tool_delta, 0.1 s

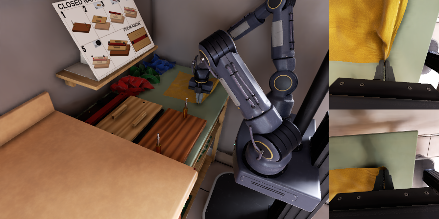R 336 643 1159, 0 100 0, 89 0 -45, 2. L 188 656 932, 4 99 9, 89 0 -45, 3. Base. Camera 680, 1 61 79, 100 -1 0

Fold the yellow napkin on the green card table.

R501499500500501500503 L498501500499500500514 B500500500
